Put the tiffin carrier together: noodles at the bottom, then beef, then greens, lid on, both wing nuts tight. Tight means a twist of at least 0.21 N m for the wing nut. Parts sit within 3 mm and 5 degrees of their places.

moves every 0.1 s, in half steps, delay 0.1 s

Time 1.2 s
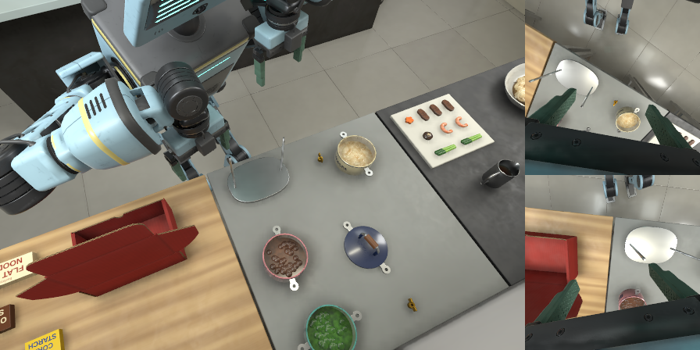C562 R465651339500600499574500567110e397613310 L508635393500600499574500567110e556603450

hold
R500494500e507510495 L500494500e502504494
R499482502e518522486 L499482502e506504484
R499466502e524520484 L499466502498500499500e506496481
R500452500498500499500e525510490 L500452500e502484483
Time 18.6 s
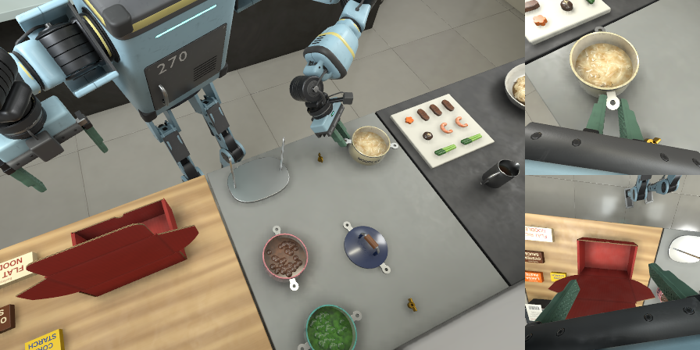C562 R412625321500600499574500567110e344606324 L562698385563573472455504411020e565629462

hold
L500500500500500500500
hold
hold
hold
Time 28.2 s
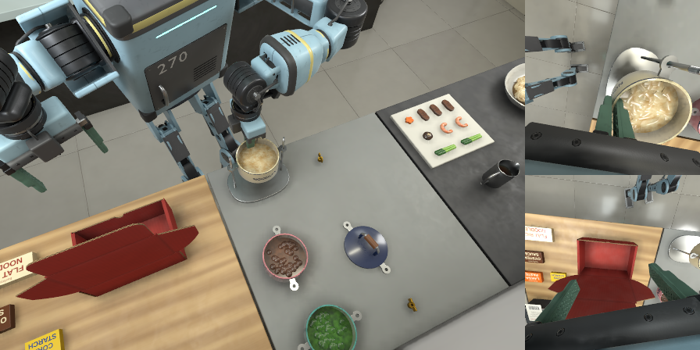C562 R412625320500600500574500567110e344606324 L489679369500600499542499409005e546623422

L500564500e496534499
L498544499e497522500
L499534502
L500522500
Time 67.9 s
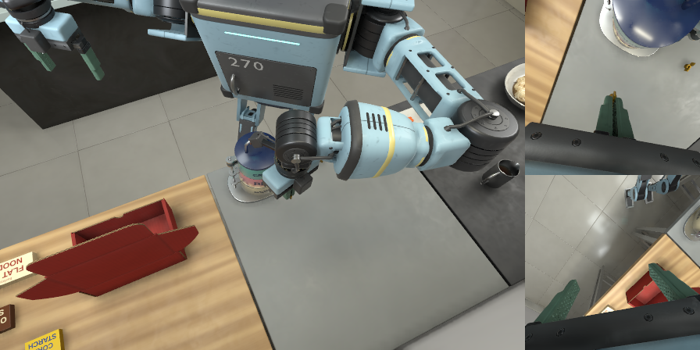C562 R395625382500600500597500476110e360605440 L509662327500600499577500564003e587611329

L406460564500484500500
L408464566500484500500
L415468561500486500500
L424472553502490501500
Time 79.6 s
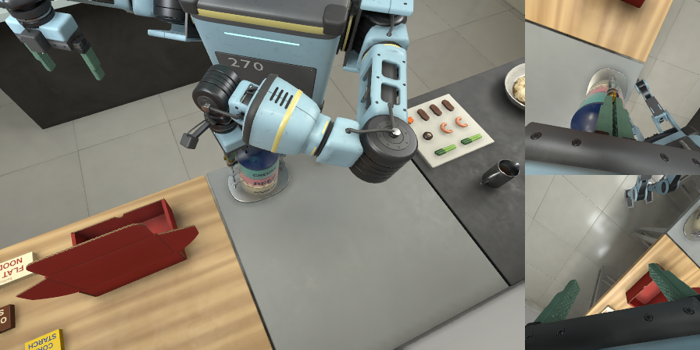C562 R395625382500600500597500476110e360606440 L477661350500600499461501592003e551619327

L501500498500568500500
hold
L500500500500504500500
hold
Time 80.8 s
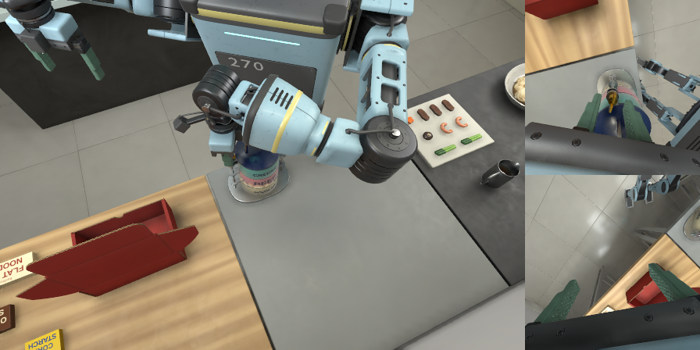C562 R395625382500600500597500476110e360605440 L477661350500600499498501600035e550619327

L500500500500384500500e503492500
L500500500500384500500
L500500500500384500500
L500500500500384500500
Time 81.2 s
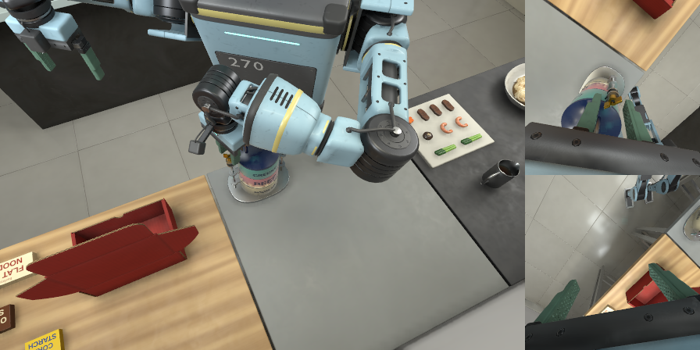C562 R395625382500600499597500476110e360605440 L477661350500600499423500564035e551618327

L500500500500384500500e501492498
L500500500500384500500
L500500500500384500500
L500498500500384500500
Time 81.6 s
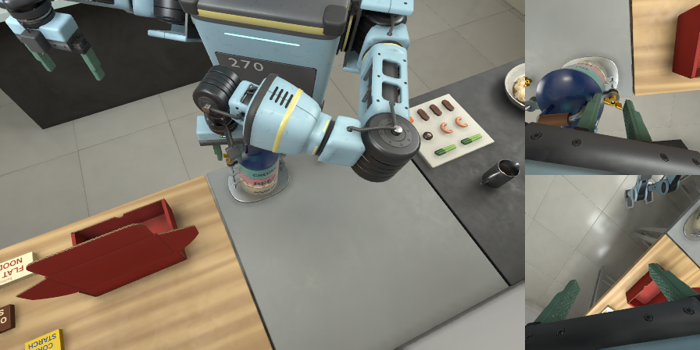C562 R395625382500600500597500476110e360606440 L477662350500600500402500482035e551617326

L500500500501384498500e502490501
L500500500501382498500
L500500500500382500500
L500502500500384500500
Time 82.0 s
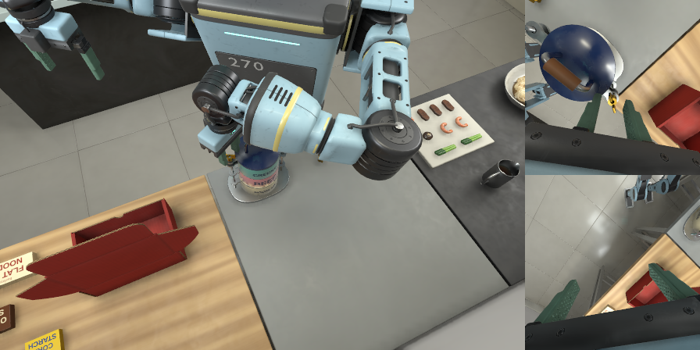C562 R395625382500600499597500476110e360605440 L477661350500600500450500413035e551615327

L500500500500384500500e503488500
L500500500500384500500
L500498500500384500500
L500500500501384498500
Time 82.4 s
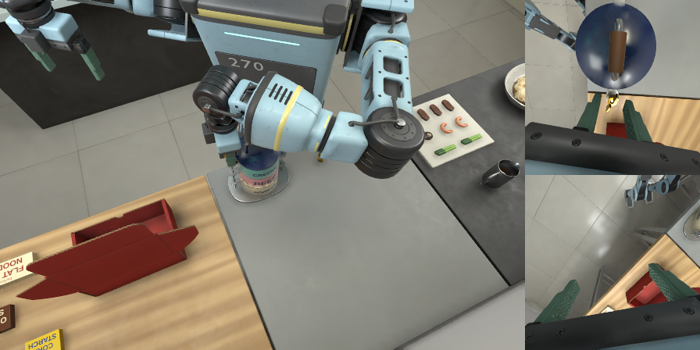C562 R395625382500600500597500476110e360606440 L477661350500600500534500406035e551613327

L500500500501384498500
L500500500500384500500e502486501
L500500500500382500500
L500500500500384500500
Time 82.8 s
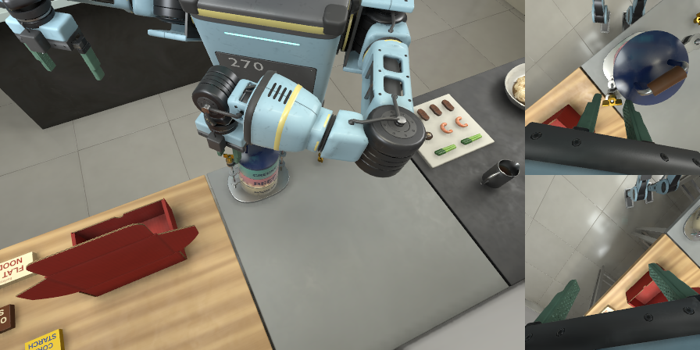C562 R395625382500600500597500476110e360605440 L477661350500600500594500466035e551612327

L500500500500384500500
L500500500500384500500e502484501
L502500501500392500465
L502500501500432500500
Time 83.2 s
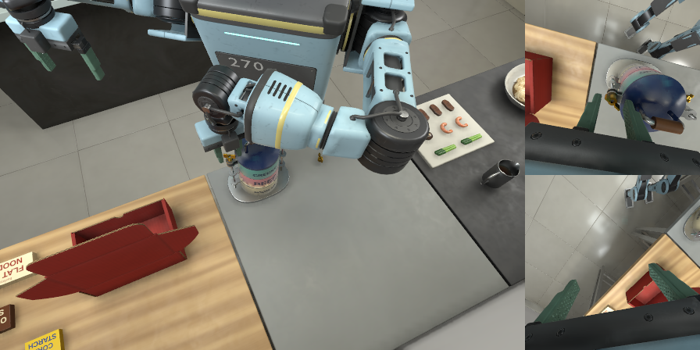C562 R395625382500600500597500476110e360606440 L477661350500600500586500550035e552609327

L500500500500476500500
hold
hold
hold
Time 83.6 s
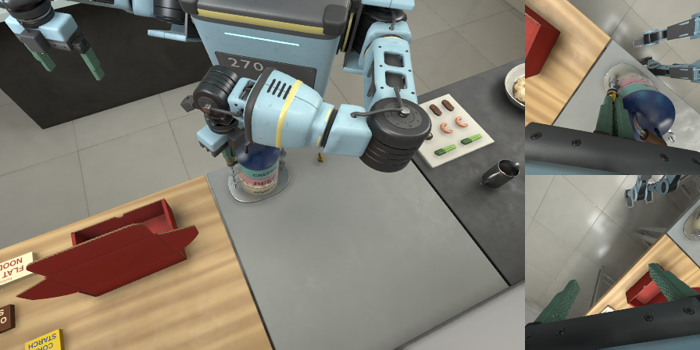C562 R395625382500600500597500476110e360606440 L477661350500600500567501574004e552608327

L500500500500508500500
L500500500500548500500
L502500501500592500500
L502500501500612500500e497508500
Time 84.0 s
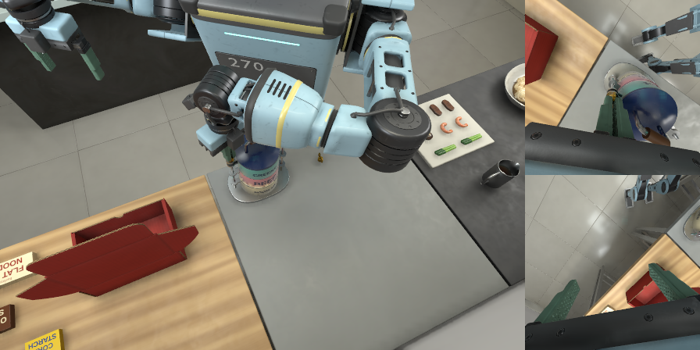C562 R395625382500600500597500476110e360606440 L477661350500600500578501563003e552609327

L502500501500616500500
L502500501500618500500
L502500501500618500500
L502500501500616500500e498506499
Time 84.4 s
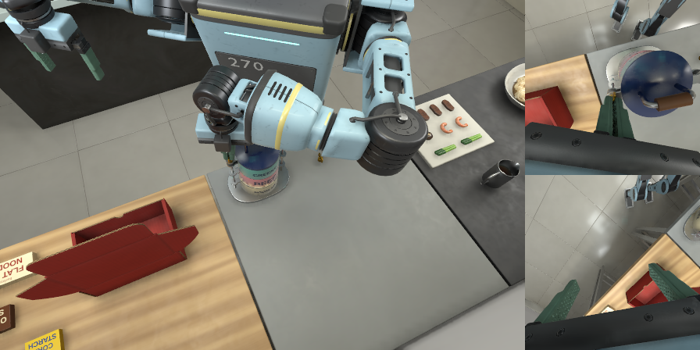C562 R395625382500600500597500476110e360605440 L477661350499600500598501483003e552611327

L502500501500616500500
L502500501500616500500
L503500500500616500500
L503500500500616500500e500504500
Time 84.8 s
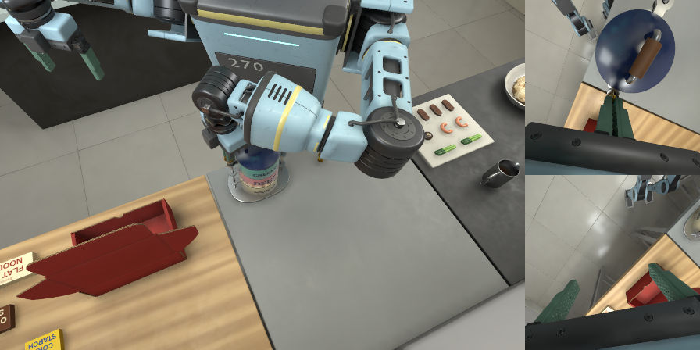C562 R395625382500600500597500476110e360606440 L477661350500600500550500414003e551614327

L503500500499618502500
L503500500499618502500
L503500500500616500500
L503500500500616500500e503504500
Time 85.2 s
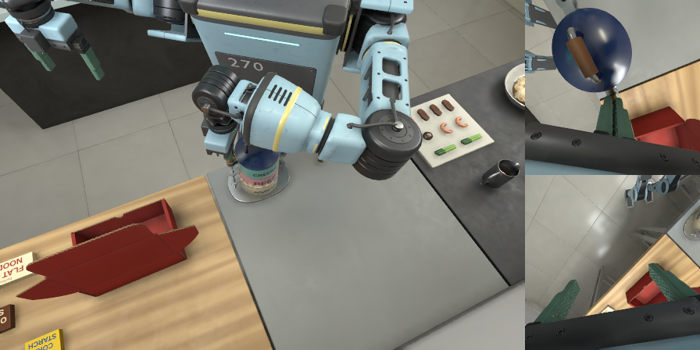C562 R395625382500600500597500476110e360606440 L477661350500600500466500406003e551615327

L503500500500618500500
L501500498500616500500
L501500498500616500500
L501500498500618500500e503502500
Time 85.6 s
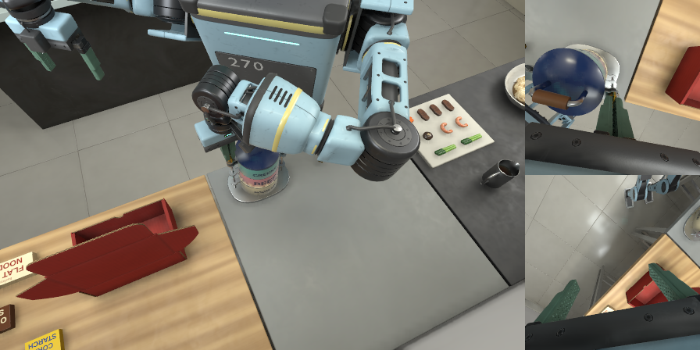C562 R395625382500600500597500476110e360605440 L477661350500600500406500465003e551617327

L501500498500618500500
L501500498500616500500
L501500498500616500500
L501500498500616500500e501502498
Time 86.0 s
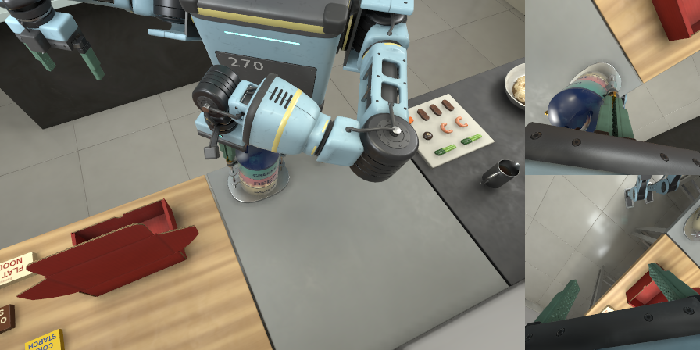C562 R395625382500600500597500476110e360605440 L477661350500600500413500550003e551618327

L501500498500616500500
L501500498500616500500
L500500500500608500500
L500500500500568500500
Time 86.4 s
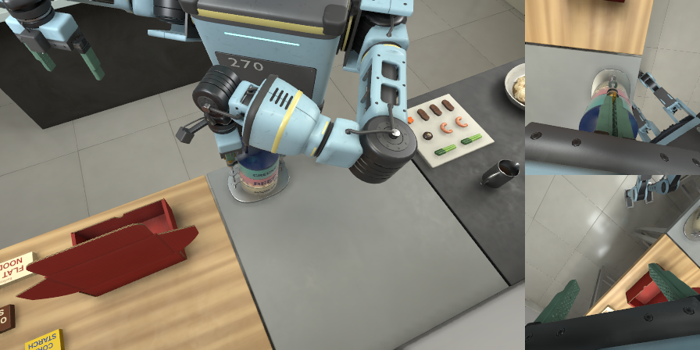C562 R395625382500600500597500476110e360606440 L477662350500600499482501598003e551619327

L500500500500526500500
hold
hold
L500500500500500500532
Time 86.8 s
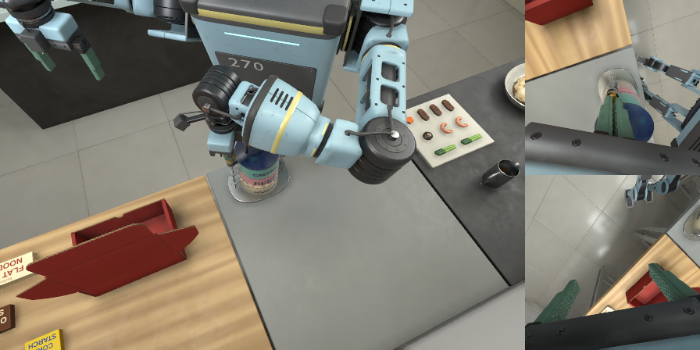C562 R395625382500600500597500476110e360606440 L477662350500600499513501599003e550620327

hold
hold
hold
hold
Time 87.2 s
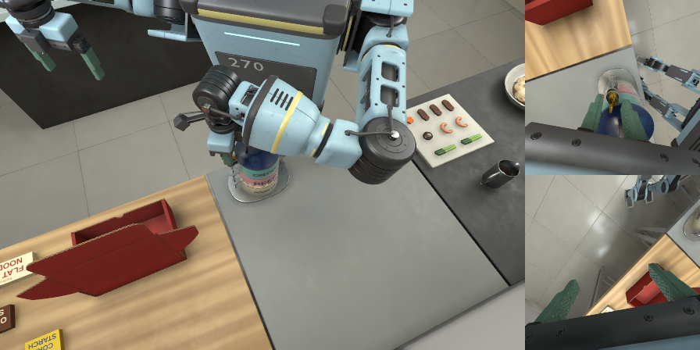C562 R395625382500600500597500476110e360606440 L477662350500600499513501599035e550620327

hold
L500500500500492500500
L500500500500452500500e503492500
L500500500500408500500
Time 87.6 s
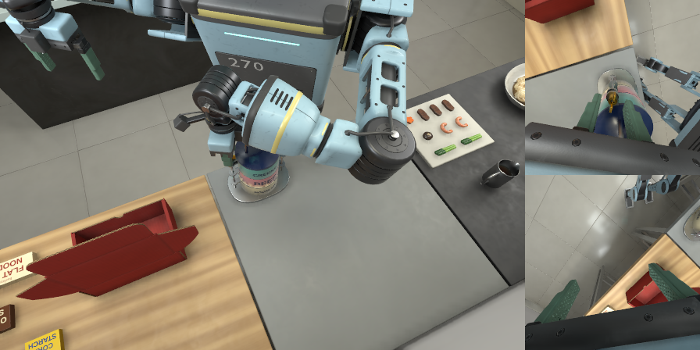C562 R395625382500600500597500476110e360606440 L477662350500600499507501600035e550620327

L500500500500388500500
L500502500500384500500
L500500500500384500500e503492500
L500500500500382500500
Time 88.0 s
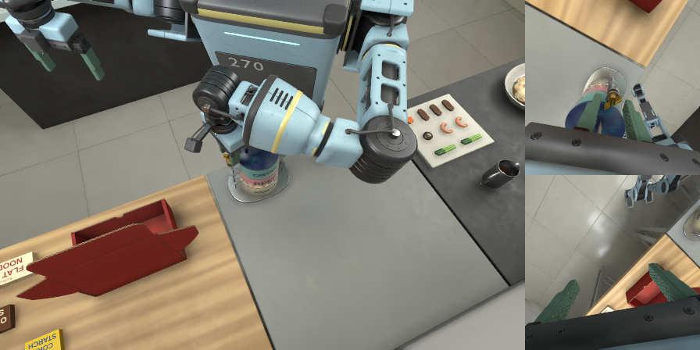C562 R395625382500600500597500476110e360605440 L477662350500600500431500572035e551619327

L500500500500384500500
L500500500500384500500
L500500500500384500500e501490498
L500500500500384500500
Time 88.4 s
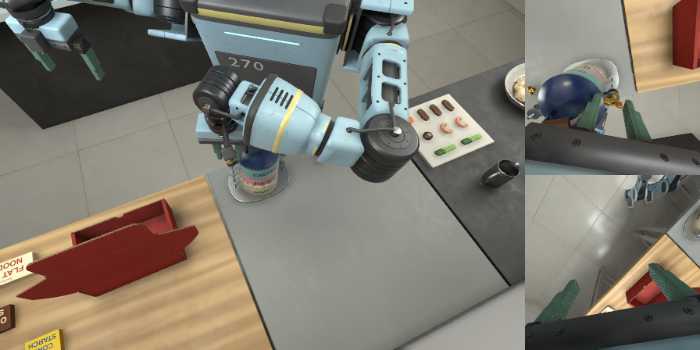C562 R395625382500600500597500476110e360605440 L477662350500600500400500493035e551618327

L500500500500384500500
L500498500500384500500
L500500500501384498500
L500500500501384498500e502490501
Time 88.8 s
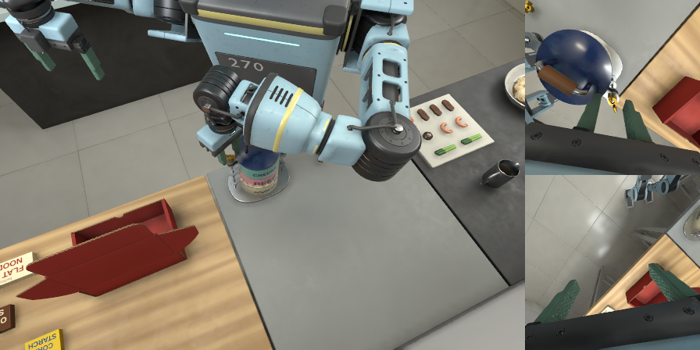C562 R395625382500600500597500476110e360606440 L477661350500600499441499419035e551616326

L500500500500382500500
L500500500500384500500
L500502500500384500500
L500500500500384500500e503488500
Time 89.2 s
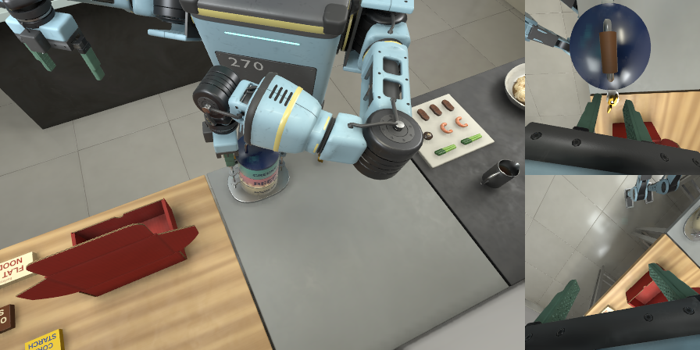C562 R395625382500600500597500476110e360605440 L477662350500600500524500403035e551615327

L500500500500384500500
L500500500500384500500
L500500500500384500500
L500500500501384498500e502486501
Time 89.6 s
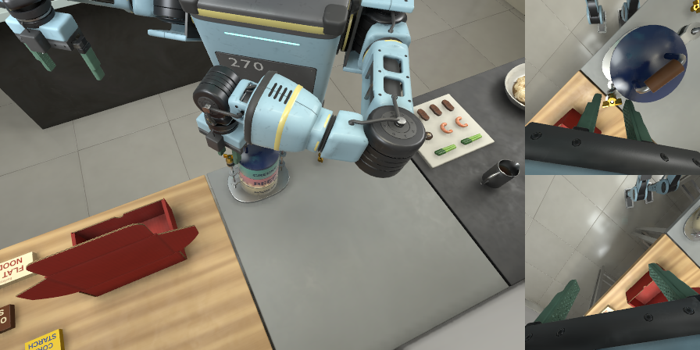C562 R395625382500600500597500476110e360606440 L477662350500600499590500456035e551613327

L500500500500384500500
L500498500500384500500
L500500500500384500500
L500500500500390500465
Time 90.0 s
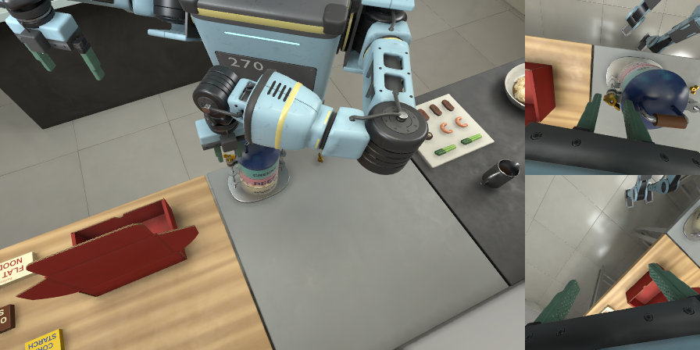C562 R395625382500600500597500476110e360605440 L477662350500600500592500540035e552610327

L500500500500432500500
L500500500500476500500
hold
hold
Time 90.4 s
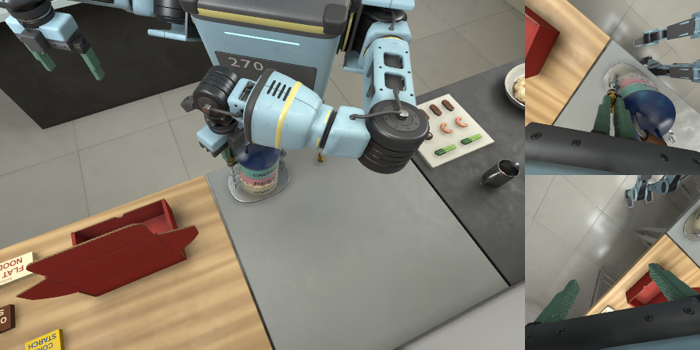C562 R395625382500600500597500476110e360605440 L477662350500600500567500574004e552609327

hold
L502500501500508500500e503494500
L502500501500548500500e500498500
L502500501500592500500
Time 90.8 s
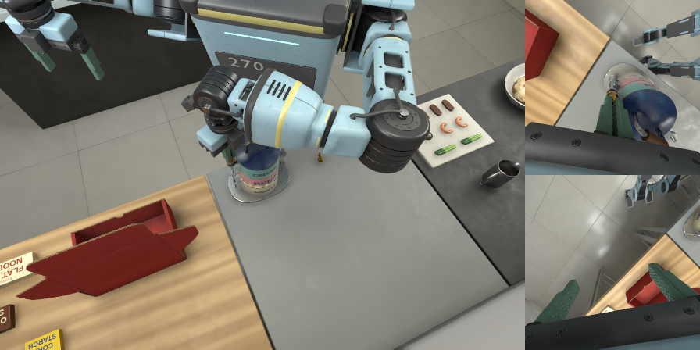C562 R395625382500600500597500476110e360605440 L477662350500600499572501569003e552609327

L502500501500612500500
L502500501500616500500
L502500501500618500500e497506500
L502500501500618500500
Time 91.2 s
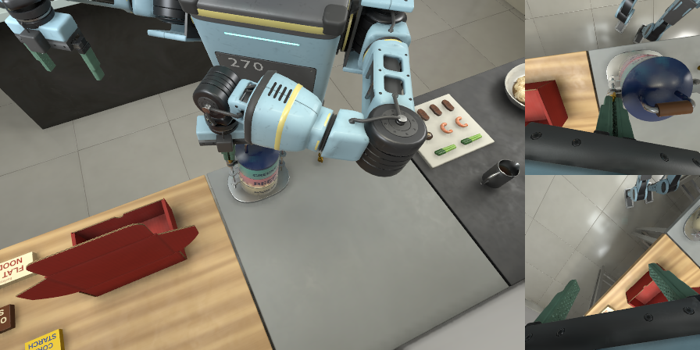C562 R395625382500600500597500476110e360606440 L477662350499600500600500494003e552612327

L502500501500616500500
L502500501500616500500
L502500501500618500500e497506500
L503500500500618500500
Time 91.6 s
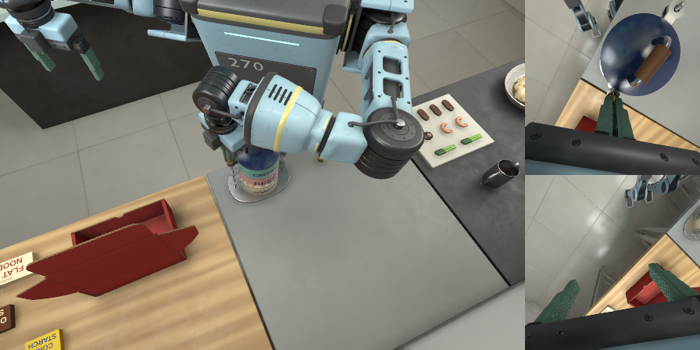C562 R395625382500600500597500476110e360605440 L477662350500600500560500420003e551614327

L503500500500616500500
L503500500500616500500
L503500500500616500500e500502500
L503500500499616502500
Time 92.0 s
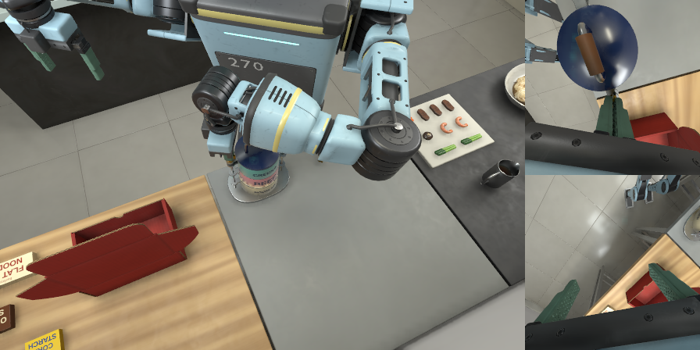C562 R395625382500600500597500476110e360605440 L477662350500600500477500403003e551616327

L503500500499618502500
L501500498500618500500
L501500498500616500500
L501500498500616500500e500502500
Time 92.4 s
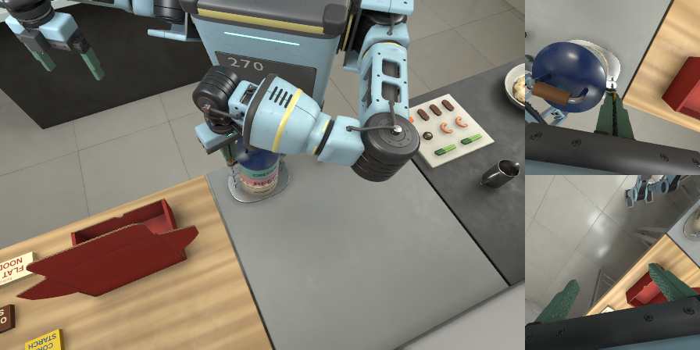C562 R395625382500600500597500476110e360605440 L477662350500600500411500455003e551617327

L501500498500616500500
L501500498500616500500
L501500498500616500500
L501500498500616500500e500500500
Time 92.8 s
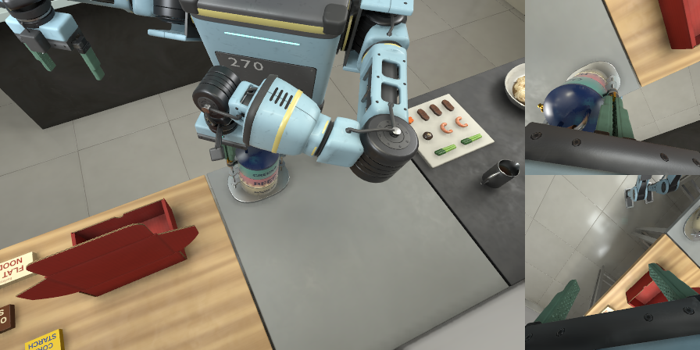C562 R395625382500600500597500476110e360605440 L477662350500600500408500539003e551618327

L501500498500616500500
L501500498500616500500
L501500498500616500500
L501500498500608500500
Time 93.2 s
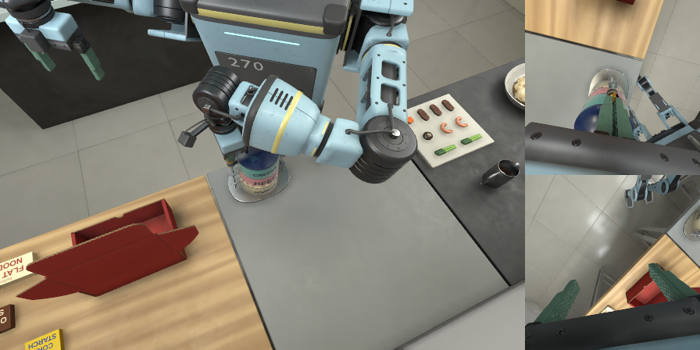C562 R395625382500600500597500476110e360605440 L477662350500600500471500596003e551619327

L500500500500568500500e500496500
L500500500500526500500
hold
hold
